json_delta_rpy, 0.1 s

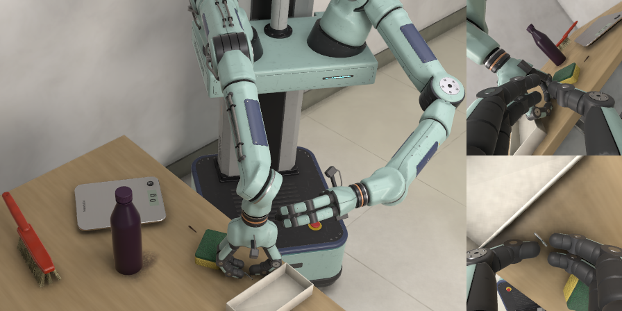R 793 -270 3, -1 -5 -100, -23 -97 5, 11, tips 0 -17 158, 15 16 160, -15 16 160. L 718 -163 99, 16 -99 -5, -75 -9 -66, 10, tips 0 17 176, 15 -15 178, -15 -15 178. Camera 1993 -597 1390, -75 18 -64, 20 98 4

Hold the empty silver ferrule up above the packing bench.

{"right": {"grip": 0.02, "thumb": {"thumb_x": 0.0, "thumb_y": 3.0, "thumb_z": 0.0}, "index": {"index_x": 0.0, "index_y": -3.0, "index_z": 0.0}, "middle": {"middle_x": 0.0, "middle_y": -3.0, "middle_z": 0.0}}}
